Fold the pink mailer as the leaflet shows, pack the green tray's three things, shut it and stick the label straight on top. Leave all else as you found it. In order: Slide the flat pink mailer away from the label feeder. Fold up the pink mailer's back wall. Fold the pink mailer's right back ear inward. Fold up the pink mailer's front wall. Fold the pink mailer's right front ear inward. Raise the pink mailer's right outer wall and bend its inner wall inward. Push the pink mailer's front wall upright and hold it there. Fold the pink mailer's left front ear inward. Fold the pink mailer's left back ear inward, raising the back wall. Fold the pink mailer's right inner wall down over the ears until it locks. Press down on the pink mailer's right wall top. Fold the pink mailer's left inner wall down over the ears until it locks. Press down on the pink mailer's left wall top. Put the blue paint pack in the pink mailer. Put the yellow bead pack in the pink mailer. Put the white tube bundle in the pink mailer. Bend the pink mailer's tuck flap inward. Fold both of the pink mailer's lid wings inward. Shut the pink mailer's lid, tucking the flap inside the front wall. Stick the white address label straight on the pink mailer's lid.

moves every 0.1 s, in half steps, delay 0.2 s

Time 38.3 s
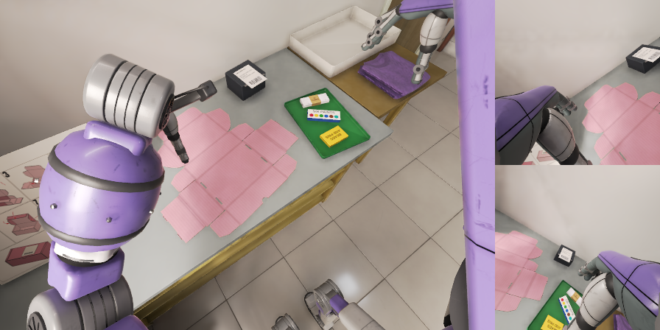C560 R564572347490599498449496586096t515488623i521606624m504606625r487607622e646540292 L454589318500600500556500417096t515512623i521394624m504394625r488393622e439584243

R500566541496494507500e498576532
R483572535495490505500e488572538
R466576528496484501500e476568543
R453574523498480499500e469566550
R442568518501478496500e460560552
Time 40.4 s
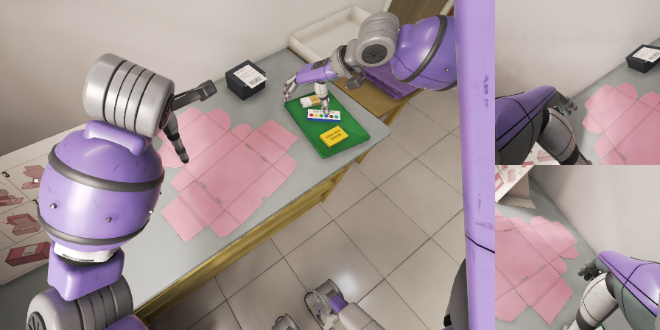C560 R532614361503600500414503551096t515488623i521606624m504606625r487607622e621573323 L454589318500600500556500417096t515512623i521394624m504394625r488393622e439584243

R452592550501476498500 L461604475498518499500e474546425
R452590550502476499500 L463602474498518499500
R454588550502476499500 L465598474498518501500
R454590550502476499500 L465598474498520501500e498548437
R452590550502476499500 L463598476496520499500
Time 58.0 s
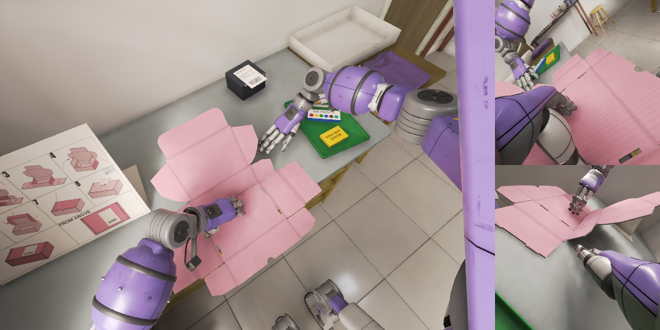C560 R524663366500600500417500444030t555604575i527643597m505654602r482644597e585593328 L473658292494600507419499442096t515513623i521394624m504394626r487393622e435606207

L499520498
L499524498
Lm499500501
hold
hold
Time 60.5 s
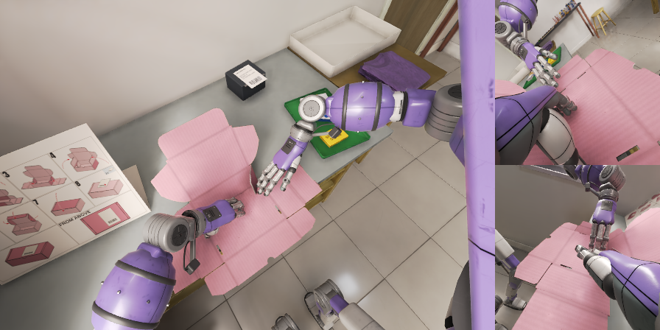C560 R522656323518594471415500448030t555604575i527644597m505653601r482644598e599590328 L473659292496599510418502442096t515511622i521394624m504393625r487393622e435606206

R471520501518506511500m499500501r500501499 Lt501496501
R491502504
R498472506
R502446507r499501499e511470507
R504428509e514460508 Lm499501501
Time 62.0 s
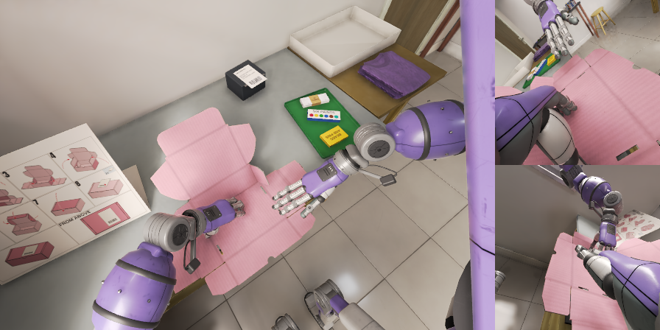C560 R535649300490599486405486472030t555604575i527644597m504654602r482645598e630582316 L473659293496599509418502442096t515510623i521394624m504393625r487393622e435606206

R518528453501516511500 Lt502497501
R512522460502512509500
R512522462502512509500 Lm500503502
R514524460502512509500 Lt502498500
R517522459502512507500
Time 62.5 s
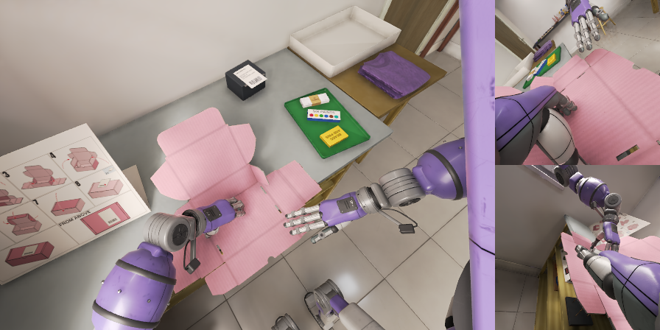C560 R541659286476597490404475489030t555604575i527644597m504654602r482645598e639583307 L473659293496599509418502442096t515510623i521394624m504393625r487393622e435606206

R515522458502512507500
R515524458502514507500 Lt501497501
R514524460502514507500e520526462
R515526458504514509500e516532453
R513538450507520512500e524550424
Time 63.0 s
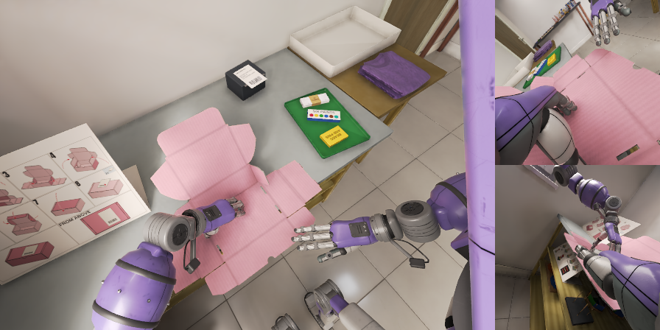C560 R544664276468595496405468500030t555604575i527644597m504654602r482645598e645590298 L473659293496599509418502442096t516510623i521394624m504393625r487393622e435606206

R508548444509526515500e524566391 Lm499504501
R489556454507520514500e510572391
R473560468503512511500e491572409
R463554476502506509500e477566428
R459542481500506506500 Lm500504502
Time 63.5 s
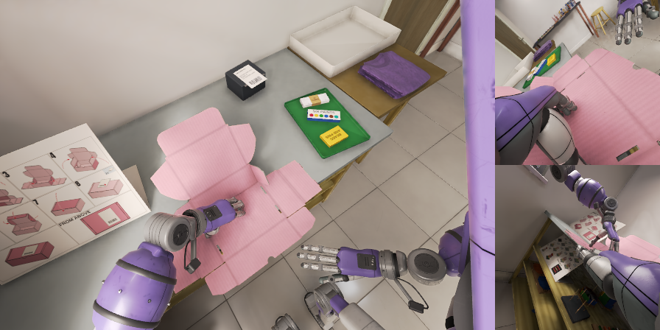C560 R544676264458590507411457515030t555604575i527644597m504654602r482645598e649604276 L473659293495599509419501442096t515510623i521394624m504393625r487393622e435606206

R457520514501504504500
R460502541499500502500
R477480540500492500500
R493460525500486500500 Lm500504503
R498446524501484498500
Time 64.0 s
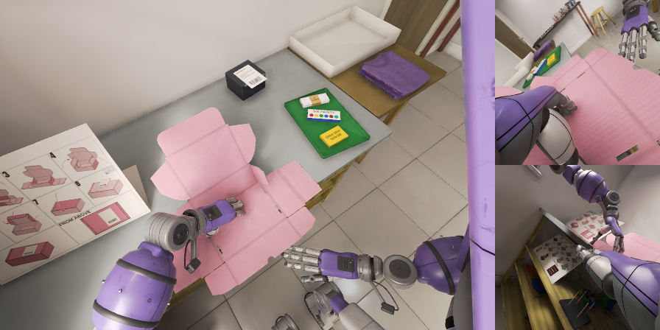C560 R534682266454588509414453517030t555604575i527644597m504654602r482645598e643617267 L473659293495599509419501442096t515510623i521394624m504393625r487393622e435606206

R494438531499482496500r499502497
R488438545498482491500r499503497
R484444556499482487500r499504495
R478456562500482485500
R474466568500482484500e462450581 Lm503505502
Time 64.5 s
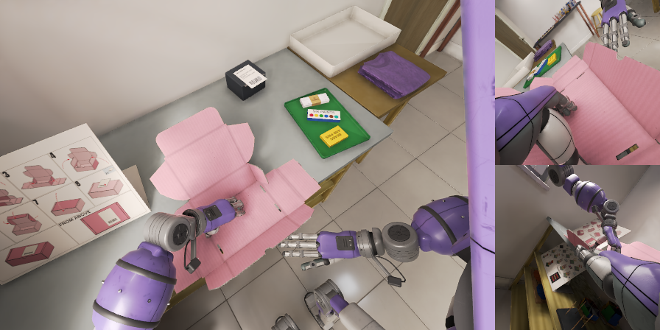C560 R533668274458591502409458504030t555604575i527644597m504654602r484640603e642607289 L473659293495599509419502442096t516509623i521394624m502393626r487393622e435606206

R477480566501482482500r495508491e460458568 Lt500499500
R481490559501482482500r494509491e460462560
R486496546502486484500r494508491 Lm504505501
R490498530501492488500r493505493 Lm505505501
R495502517500498492500
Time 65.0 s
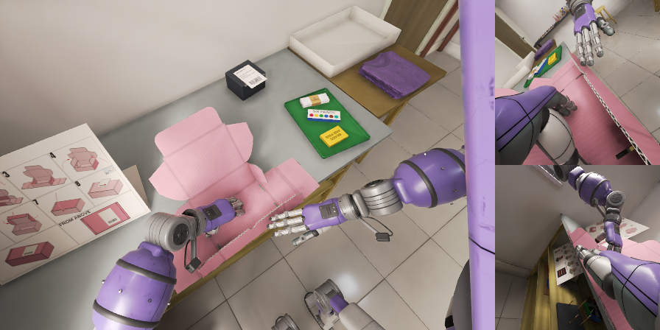C560 R528662289472596497405472487030t555604575i527644597m504654602r486646596e632594310 L473659293495599509419502441096t516509623i521394624m502393626r487393622e435606206

R498502506r492501498 Lm505506502
R503502490498506506500r492501498 Lm505506502
R507502475497512512500 Lm506506502
R513506458496516515500r494500500 Lt499499500
R516510446497520518500r496499501e540538442 Lm506507502
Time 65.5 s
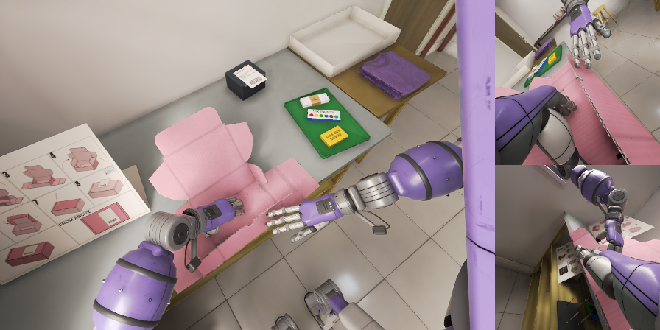C560 R528662289473596497405473486030t555604575i527644597m504654602r481649591e630592313 L473659293495599509419501441096t516509623i521394624m503393625r487393622e435606206

R519520441499520518500r497498502e537540435
R517532440500520516500r499495506e531546429 Lt498498500
R522536448499514512500r500497504e527536435
R531520477499496498500r503497504
R539504508500480485500r504499502 Lm504508502
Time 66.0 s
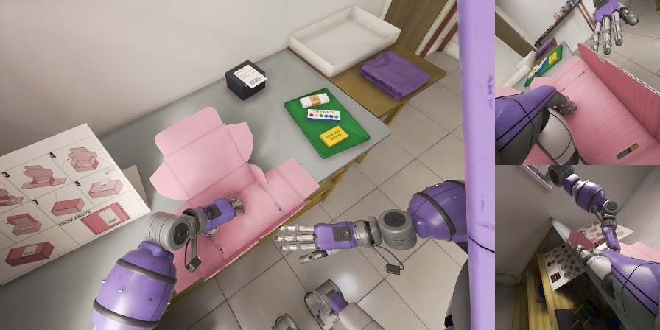C560 R532667275458591501409458502030t555604575i527644597m504654602r478646595e639602297 L473659293495599509420501441096t516509623i521394624m504393625r487393622e435606206

R548494531501474482500
R549492535500476484500r502500500
R538492528501482488500 Lm503508502
R525496523503488490500
R518498517500490492500
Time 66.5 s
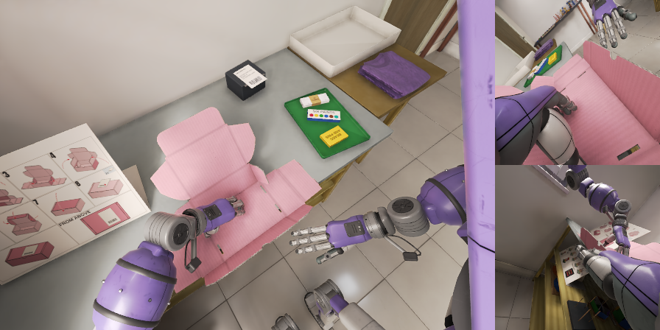C560 R544667279469595496406469486030t555604575i527644597m504654602r482645598e641591302 L473659293495599509419501441096t516510622i521394624m505393625r487393622e435606206

R516498517500492492500 Lt498498500m502509502
R516496519502492494500
R511498513501494496500
R504498507 Lt498498501
Lm502509503
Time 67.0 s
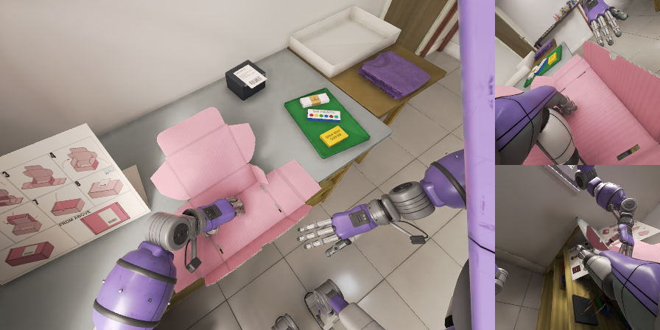C560 R549666283476597495406475478030t555604575i527644597m504654602r482645597e640581306 L473659293495599509419501441096t515510622i521394624m505393625r487393622e435606206

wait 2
Lm502509502
Lm501509502
R498500499 Lt499498500
Lt500498500
hold
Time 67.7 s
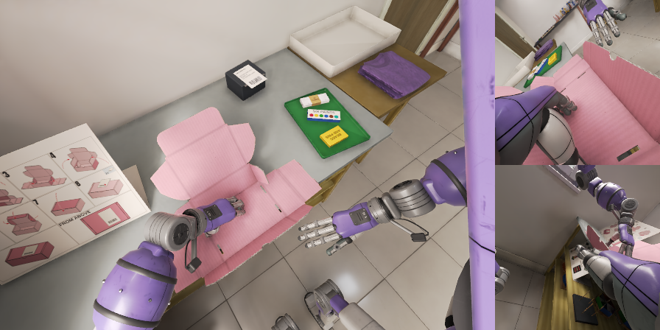C560 R550666284476597495406476477030t555604575i527644597m504654602r482645597e640580307 L473659293495599509419502441096t515509623i521394624m504394625r487393622e435606206

R500502500
hold
R499500502
R501498504501496498500
R506498510501494496500
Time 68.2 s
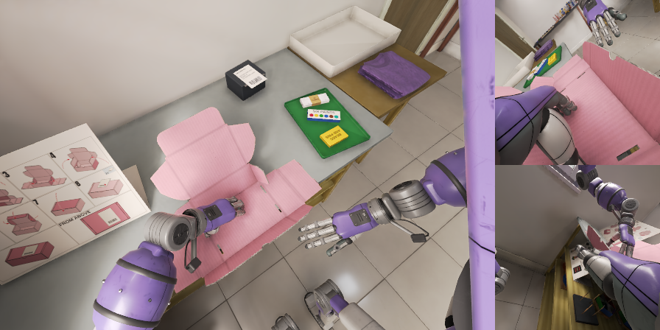C560 R550666283476597495406476477030t555604575i527644597m504654602r482645597e640580307 L473659293495599509419502441096t515509623i521394624m504393625r487393622e435606206

R508498517502494494500 Lt501498500
R510498517502494492500e491478512
R510498519502492492500e497484505
R510498517502492492500e502488501 Lt501499501
R510496517502492494500e505492497 Lm502510502
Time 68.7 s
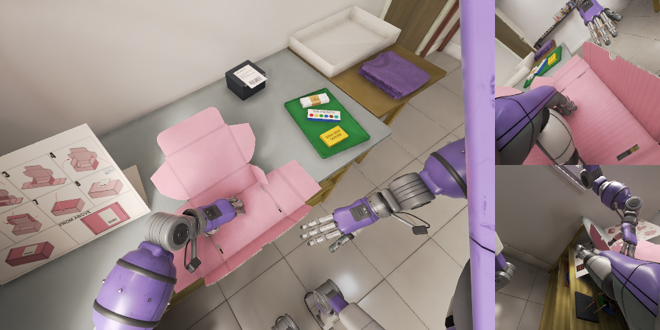C560 R552666286481598495406480472030t555604575i527644597m504654602r482645597e638576310 L473659293495599509419502442096t515509622i521394624m504393625r487393622e435606206

R514494526503486490500e508494492
R521490540506478485500e511494488
R522486551509472482500e508496492
R520486557509472480500e500498500 Lt502498500m501509502
R515490545506480485500e497498505
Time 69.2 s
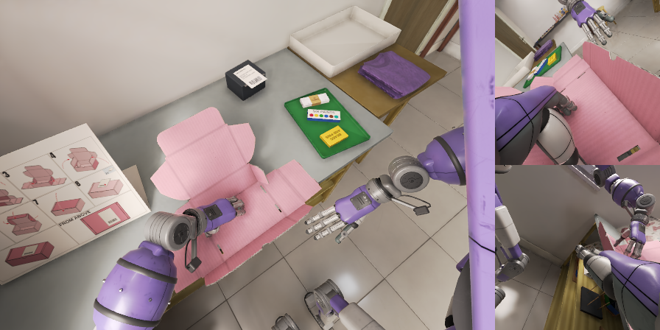C560 R557664294491600497410491458030t555604575i527644597m504654602r482645597e640573308 L473659293495599509419502442096t515510623i521394624m504394625r487393622e435606206

hold
R500500506
hold
Lt502499501
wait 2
Lm502509503
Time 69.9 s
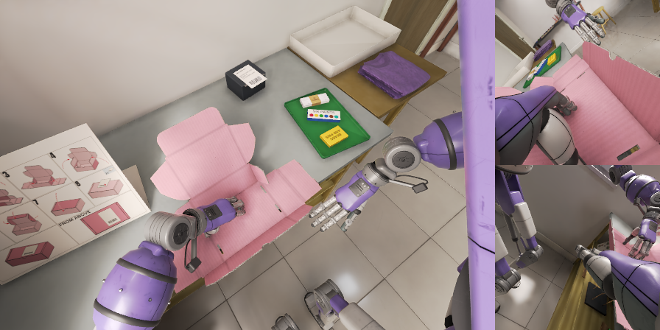C560 R560662301500600500415500448030t555604575i527644597m504654602r482645597e639573309 L473659293495599509419502442096t515510623i521394624m504394625r487393622e435606206

hold
R500500500
Lt502499500
Lm501509502
hold
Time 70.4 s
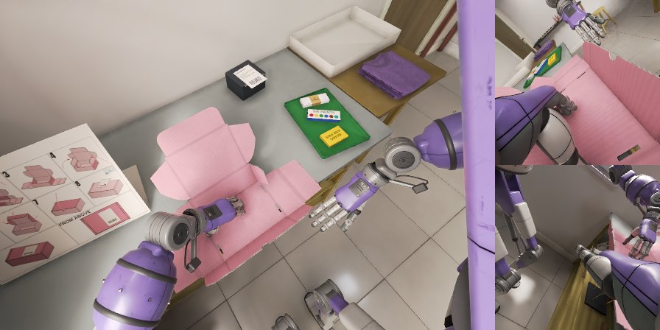C560 R560662301500600500415500448030t555604575i527644597m504654602r482645597e639573309 L473659293495599509419502442096t515509623i521394624m504394626r487393622e435606206

Lt502498500
hold
Lt502498501
Lm501509502
hold
Re502508494
hold
R500502500e504512491
